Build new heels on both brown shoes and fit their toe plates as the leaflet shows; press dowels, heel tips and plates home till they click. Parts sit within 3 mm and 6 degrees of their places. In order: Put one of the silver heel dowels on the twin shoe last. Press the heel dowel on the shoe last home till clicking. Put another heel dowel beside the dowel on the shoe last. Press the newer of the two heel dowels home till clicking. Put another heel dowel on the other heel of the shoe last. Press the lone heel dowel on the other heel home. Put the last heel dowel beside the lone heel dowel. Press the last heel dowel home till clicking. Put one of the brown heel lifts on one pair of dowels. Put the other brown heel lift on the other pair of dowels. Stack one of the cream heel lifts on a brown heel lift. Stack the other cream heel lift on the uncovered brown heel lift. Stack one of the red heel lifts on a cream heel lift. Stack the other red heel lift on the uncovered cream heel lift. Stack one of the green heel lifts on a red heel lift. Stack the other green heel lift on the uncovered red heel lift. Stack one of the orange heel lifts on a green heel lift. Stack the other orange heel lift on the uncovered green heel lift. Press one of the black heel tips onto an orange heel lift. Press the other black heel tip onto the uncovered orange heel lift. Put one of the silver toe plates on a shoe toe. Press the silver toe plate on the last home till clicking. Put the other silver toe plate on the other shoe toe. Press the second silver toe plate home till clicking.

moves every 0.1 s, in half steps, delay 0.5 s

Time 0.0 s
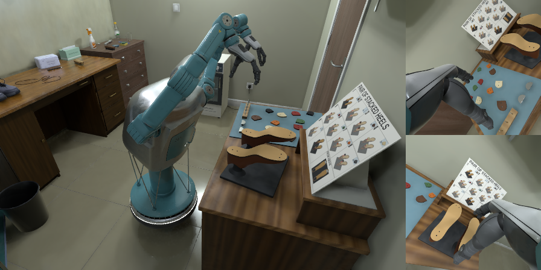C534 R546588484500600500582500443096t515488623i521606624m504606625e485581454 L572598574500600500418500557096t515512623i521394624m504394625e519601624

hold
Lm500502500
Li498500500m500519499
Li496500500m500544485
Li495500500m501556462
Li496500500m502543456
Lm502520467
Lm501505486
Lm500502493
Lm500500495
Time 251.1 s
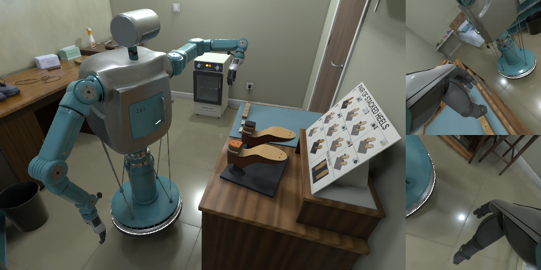C534 R370767426453586521570551449096t515488623i521606624m504606625e366645405 L549634596499600500541500591055t515489624i524419625m506418625e493588619

L510512477500494500500t500499500i500501500m500501500
L523526451500486500500t500497500i500502500
L539540422500474500500t500492500i499504500m500503500
L551550402500462500500t500499500i500501500m500501500
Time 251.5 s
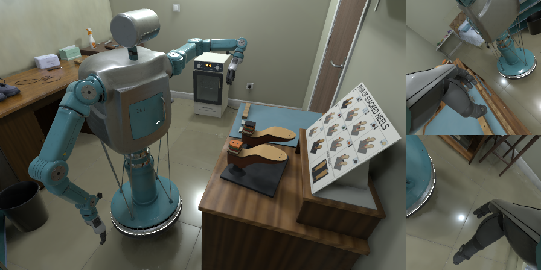C534 R370766425453586520570550449096t515488623i521606624m504606625e367645405 L548634597499600500541500591055t515489624i524419625m506418625e493588619

L555556390500452500500t500496500i500502500m500503500
L555558388498444498500t499500500
L555558388498440498500t500497500i500502500
L555558388498440498500t500501500i500501500
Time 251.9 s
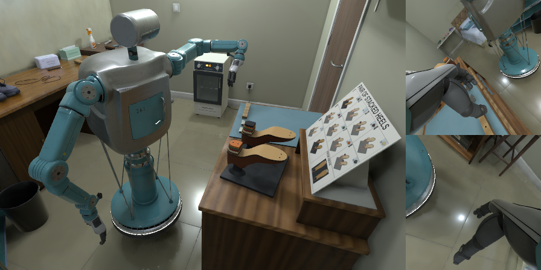C534 R370766425453586520570550449096t515488623i521606624m504606625e367645405 L550636592499600500537500593054t515488624i524419625m506419625e494589619

L555558386498440498500t500501500
L555558386498442498500t500501500
L555556386498448498500
L553554390498456498500
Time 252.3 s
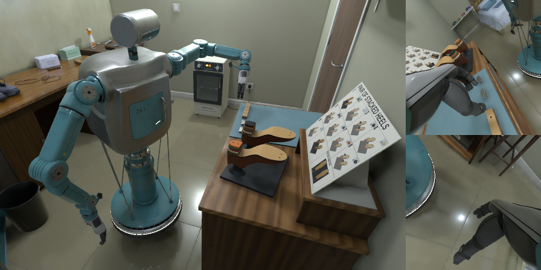C534 R370767425453586520570550449096t515488623i521606624m504606625e367645404 L561647570499600501505500600047t515484624i524422625m506422625e500590616

L542542414499468496500
L529528440499480496500
L516514470
hold
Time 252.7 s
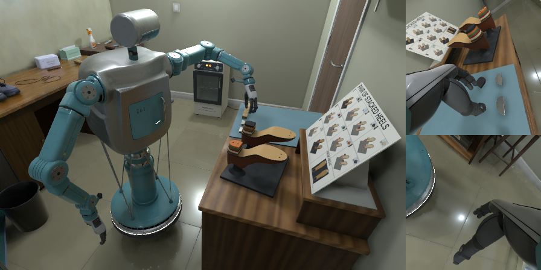C534 R370766425453586520570550449096t515488623i521606624m504606625e367645404 L572660547499600500464499593046t515484624i524423626m506422625e511592610

hold
hold
hold
L499520494500498500500
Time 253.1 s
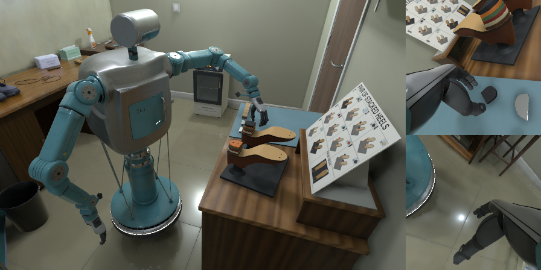C534 R370767425453586520570550449096t515488623i521606624m504606625e367645404 L581669529500600500443500582046t515484624i524423626m506422625e522598599

L499540486500496500500
L498550487500496500500
L499546496500496500500
L500536502
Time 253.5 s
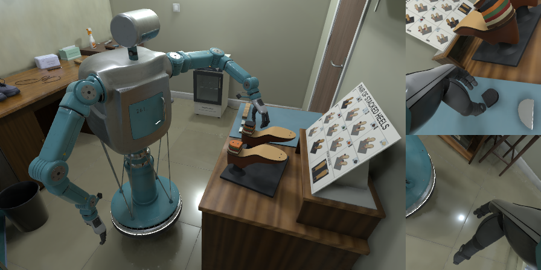C534 R370766425453586520570550449096t515488623i521606624m504606625e367645404 L581669528500600500442500581046t515484624i524423626m506422625e522599598

L500528500500498500500
L500518498
L500514500
hold
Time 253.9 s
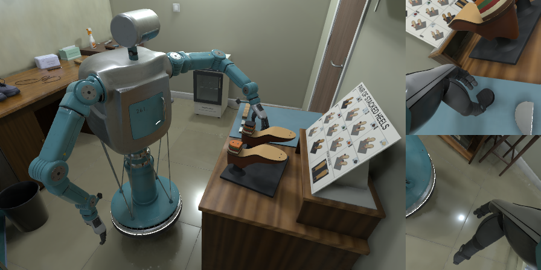C534 R370767425453586520570550449096t515488623i521606624m504606625e367645404 L581677526500600500440500580046t515484624i524423626m506422625e524601596

hold
Lt500498500i500503500m500503500
Lt500495500i500505500m500505500
Li500505500
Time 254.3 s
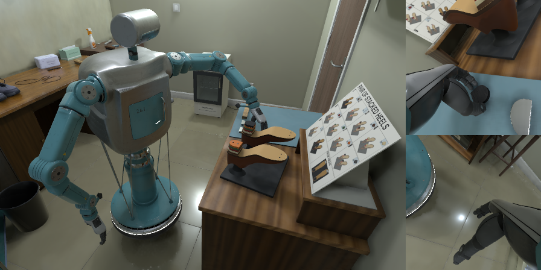C534 R370767425453586520570550449096t515488623i521606624m504606625e367645404 L581682526500600500439500579046t515484624i524423626m506422625e525603595

Li500505500m500505500
Lt500495500i500506500m500505500
Lt500501500i500501500m500505500
Lt500495499i499502499m500501499
Lt501489499i499504499m500502499
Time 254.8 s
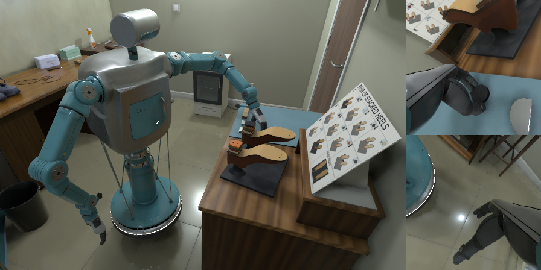C534 R370767425453586520570550449096t515488623i521606624m504606625e367645404 L581683526500600500439500579042t515483624i524426626m506426625e525603594

Lt501484497i499506498m500504498
Lt501485498i500506499
Li500507499m500506499
hold
Li499507499
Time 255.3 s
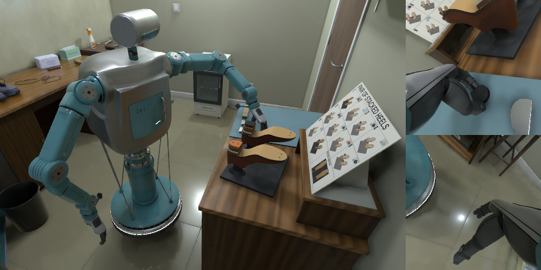C534 R370767425453586520570550449096t515488623i521606624m504606625e367645405 L581683526500600500439500579039t515483624i524429625m506429625e525603594

Lm499506498
hold
hold
L500480500
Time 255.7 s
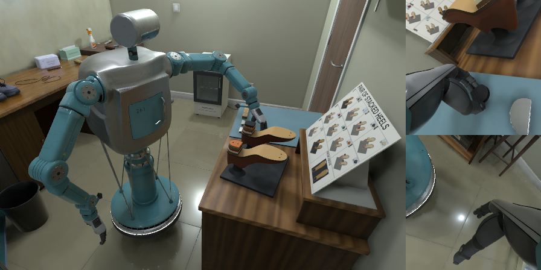C534 R370767425453586520570550449096t515488623i521606624m504606625e367645404 L581683526500600500439500579037t515481624i524429625m507429625e525603594

L498454498498502500500
L495426485498508500500
L486412467500516500500
L480396454500524500500
L477386447500532500500e510478492
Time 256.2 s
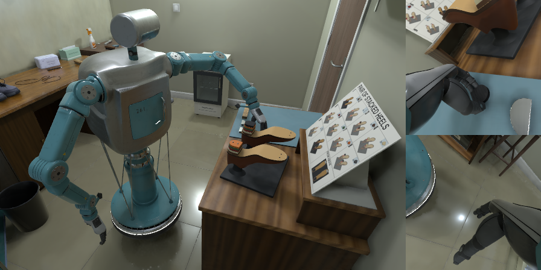C534 R370767425453586520570550449096t515488623i521606624m504606625e367645404 L581683526500600500439500579037t515481624i524429626m506430625e525603594

L476380443500538500500
L473384438500542500500
L463404422500546500500
L457428403500548500500
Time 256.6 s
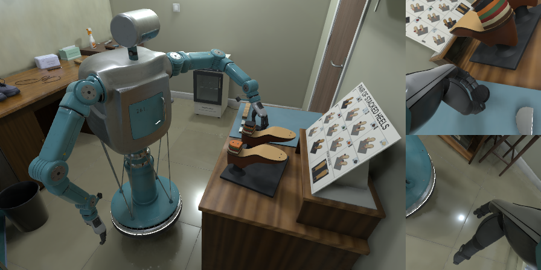C534 R370766425453586520570550449096t515488623i521606624m504606625e367645404 L580669523500600499443501582037t515481624i524429626m506430625e524600597

L452456385502548502500
L447478378502548502500e547496401
L445494376500548500500e540498395
L445498376498546500500e533502388
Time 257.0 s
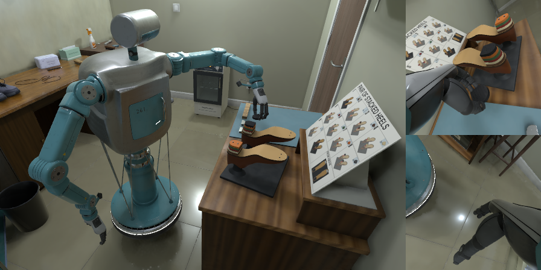C534 R370767425453586520570550449096t515488623i521606624m504606625e367645404 L575646511501600499466501594037t515481624i524429626m506430625e527596593

L445500376498544500500e524504382
L445500376500540500500e515502375
L445500376500536500500e503502370
L447504380498532500500e492502375
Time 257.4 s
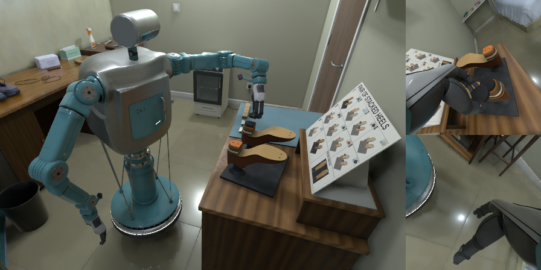C534 R370767425453586520570550449096t515488623i521606624m504606625e367645404 L564635489500600500501500600037t515481624i524429626m506430625e536595576

L456502405498522500500
L471504438500512500500
L487502469498506500500
hold
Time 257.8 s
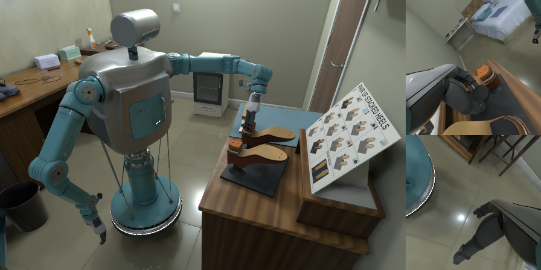C534 R370766425453586520570550449096t515488623i521606624m504606625e367645404 L553635463500600500532500595037t515481624i524429626m506430625e541596552

hold
hold
hold
hold
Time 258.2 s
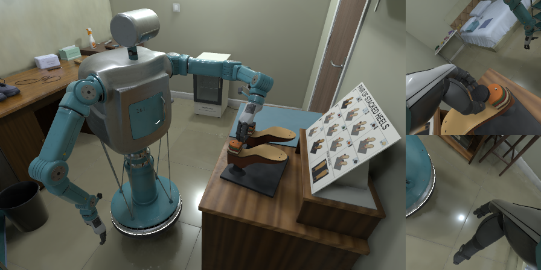C534 R370767425453586520570550449096t515488623i521606624m504606625e367645405 L544635443499600500548501588037t515481624i524429626m506430625e539596531

hold
L490506510t500486497m500505498
L482512519
L480516523
L480516519
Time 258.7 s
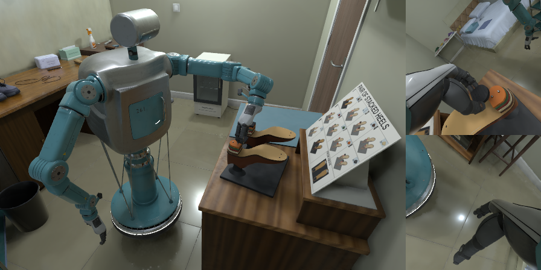C534 R370767425453586520570550449096t515488623i521606624m504606625e367645405 L543635442499600499549501587037t515481624i524429626m506430625e538596529

L488516512502498500500
L495518505
L500518500500500500500
L500516498
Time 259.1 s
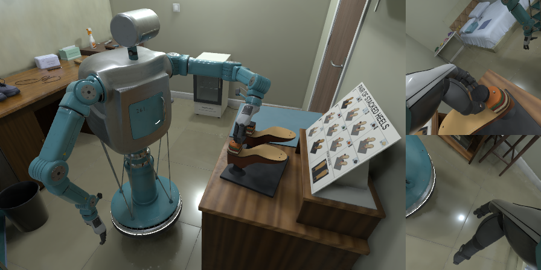C534 R370766425453586520570550449096t515488623i521606624m504606625e367645405 L541637445499600499549501587037t514481624i524429626m506429625e539597532

L500510500
hold
hold
L500502498t502482497i499508498m500508498
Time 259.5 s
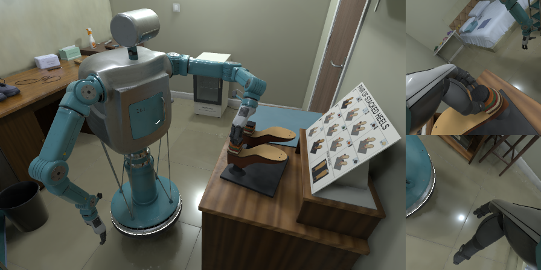C534 R370766425453586520570550449096t515488623i521606624m504606625e367645405 L539640447499600500548501588037t514480624i524429626m506429625e540599536

L500504498t504470492i498514496m500513496
L500508500t505460486i498519494m499518493
L500510500t505460485i498519494
L500514500t505459485i498520494m499518493
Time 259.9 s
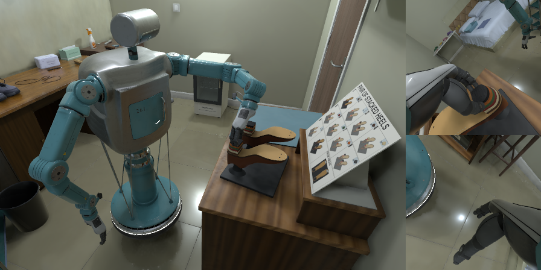C534 R370766425453586520570550449096t515488623i521606624m504606625e367645405 L539642447499600499548501587037t514481624i524430626m506429625e539600536

L500518498
L500522500
L498524500
L500524500
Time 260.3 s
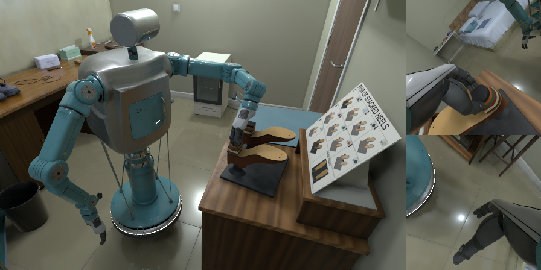C534 R370766425453586520570550449096t515488623i521606624m504606625e367645405 L539643447500600499548501587035t514480624i524430625m506430625e539600536

hold
hold
L500512500
L500504500t504468491i498515496m499514496
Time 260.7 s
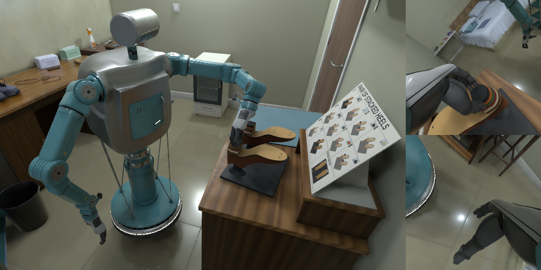C534 R370766425453586520570550449096t515488623i521606624m504606625e367645405 L539643447500600499548501588035t514480624i524431625m506430624e539601536

L498500500t501489498i499505499m500505499e502492500
L498498500t500501500i500499500m500499500
L500498500t500501500i500499500
L500498500t500501500i500498500m500498500
Lt500501500i500498500m500498500
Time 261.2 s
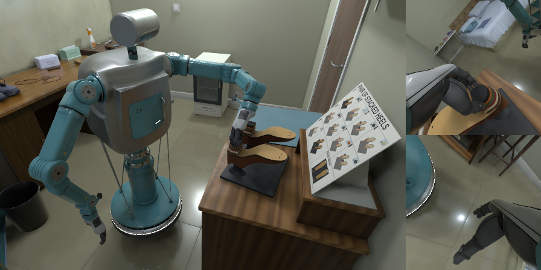C534 R370767425453586520570550449096t515488623i521606624m504606625e367645405 L539643447500600499548501588035t514480624i524431625m506430624e539601536

Lt500504500i500494500m500495500
Lt501502500i500495500m500495500
Lt501500500m500497500
Lt501498500m500499500
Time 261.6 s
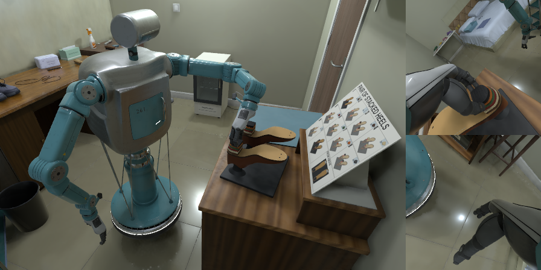C534 R370766425453586520570550449096t515488623i521606624m504606625e367645404 L539643447500600499548501587039t514483624i524429625m506429625e540599536

L500490500
L500472500
L500460500
L500458500
L500470498
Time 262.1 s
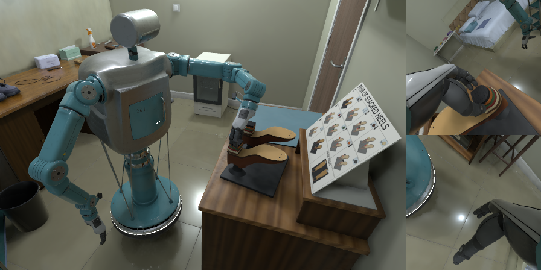C534 R370766425453586520570550449096t515488623i521606624m504606625e367645404 L539642447499600499548501587047t514486624i524424625m506424625e540599536

L500484500
L500496500
hold
hold
